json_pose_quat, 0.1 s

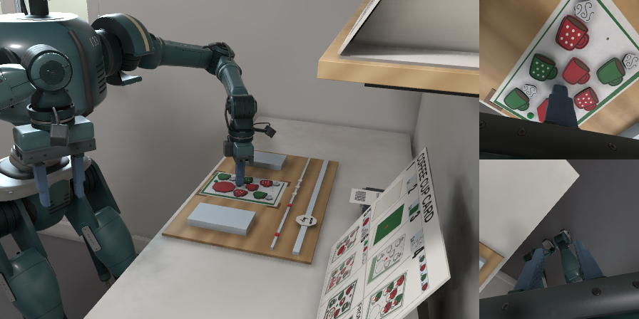R 350 -241 220, -1 0 -100, -34 -94 1, 45. L 362 312 28, 0 0 -100, 68 -74 0, 0. Base. Camera 952 -687 588, -47 79 -39, 85 52 3
{"right": {"position": [0.350, -0.241, 0.220], "rotation": [0.002, 0.985, -0.171, -0.005], "gripper": 0.045}, "left": {"position": [0.362, 0.312, 0.028], "rotation": [0.001, 0.932, 0.363, -0.001], "gripper": 0.000}, "base": [0.000, 0.000, 0.000]}

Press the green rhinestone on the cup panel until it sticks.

{"right": {"position": [0.350, -0.240, 0.220]}, "left": {"position": [0.368, 0.312, 0.040], "rotation": [0.001, 0.929, 0.371, -0.001], "gripper": 0.019}}
